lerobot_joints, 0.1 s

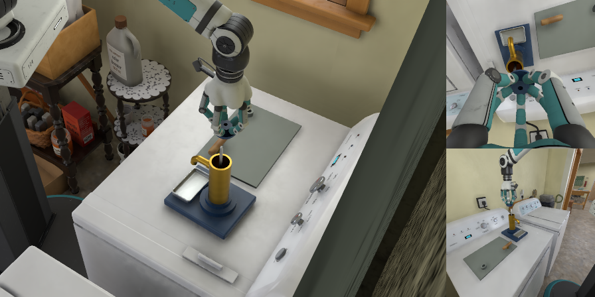R joints 13 41 75 0 63 -14, 686 -144 304, 0 0 -100, 100 1 0, 25, tips 0 -21 145, 19 -6 145, 12 16 145, -12 18 146, -22 -7 146. Torso joints 918. Base. Camera 791 -1041 1190, -8 68 -73, 98 17 5
{"j1.pos": 13.0, "j2.pos": 41.3, "j3.pos": 75.5, "j4.pos": -0.1, "j5.pos": 63.3, "j6.pos": -13.8, "grip.pos": 16, "thumb_x.pos": 0.0, "thumb_y.pos": -20.8, "thumb_z.pos": 145.1, "index_x.pos": 18.9, "index_y.pos": -6.1, "index_z.pos": 145.0, "middle_x.pos": 11.9, "middle_y.pos": 16.1, "middle_z.pos": 144.8, "ring_x.pos": -11.9, "ring_y.pos": 17.6, "ring_z.pos": 145.8, "little_x.pos": -21.9, "little_y.pos": -6.9, "little_z.pos": 146.0, "t1.pos": 917.6, "forward.pos": 0.0, "left.pos": 0.0, "turn_left.pos": 0.0}

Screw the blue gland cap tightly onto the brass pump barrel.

{"j1.pos": 14.7, "j2.pos": 41.7, "j3.pos": 75.5, "j4.pos": -0.1, "j5.pos": 63.0, "j6.pos": -20.7, "grip.pos": 7, "thumb_x.pos": 0.0, "thumb_y.pos": 5.0, "thumb_z.pos": 128.2, "index_x.pos": -14.8, "index_y.pos": 4.6, "index_z.pos": 119.3, "middle_x.pos": -8.0, "middle_y.pos": -10.9, "middle_z.pos": 120.0, "ring_x.pos": 8.1, "ring_y.pos": -13.6, "ring_z.pos": 117.8, "little_x.pos": 15.0, "little_y.pos": 4.8, "little_z.pos": 117.1, "t1.pos": 917.6, "forward.pos": 0.0, "left.pos": 0.0, "turn_left.pos": 0.0}
